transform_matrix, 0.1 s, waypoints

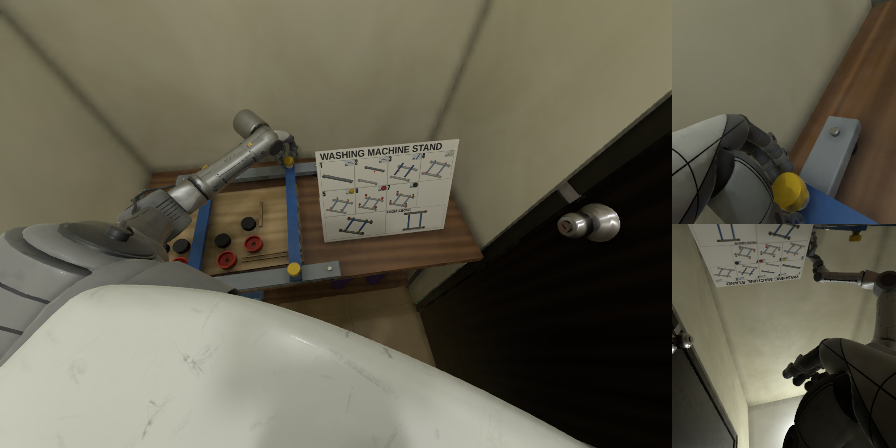R 80 -290 192, 44 -35 82, 52 85 9, 104, tips 9 -10 133, 25 112 135, 7 113 135, -11 113 131. L 672 451 84, -2 -1 -100, -100 6 2, 41, tips 14 -22 133, 26 -80 136, 7 -79 135, -10 -43 67. Base. Camera 114 28 718, 49 20 -85, 38 -93 0
right matrix: 0.733 0.515 0.444 0.080 -0.386 0.853 -0.353 -0.290 -0.560 0.087 0.824 0.192; gripper: 0.104; thumb: 0.009 -0.010 0.133; index: 0.025 0.112 0.135; middle: 0.007 0.113 0.135; ring: -0.011 0.113 0.131
left matrix: -0.056 -0.998 -0.019 0.672 -0.998 0.056 -0.006 0.451 0.007 0.018 -1.000 0.084; gripper: 0.041; thumb: 0.014 -0.022 0.133; index: 0.026 -0.080 0.136; middle: 0.007 -0.079 0.135; ring: -0.010 -0.043 0.067
base: 0.000 0.000 0.000

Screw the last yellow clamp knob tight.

right matrix: 0.733 0.515 0.444 0.081 -0.385 0.853 -0.352 -0.290 -0.560 0.088 0.824 0.192
left matrix: 0.347 -0.938 -0.006 0.673 -0.938 -0.347 0.003 0.450 -0.005 0.004 -1.000 0.083; gripper: 0.039; thumb: 0.014 -0.023 0.134; index: 0.026 -0.078 0.136; middle: 0.007 -0.078 0.135; ring: -0.010 -0.044 0.070
base: 0.000 0.000 0.001
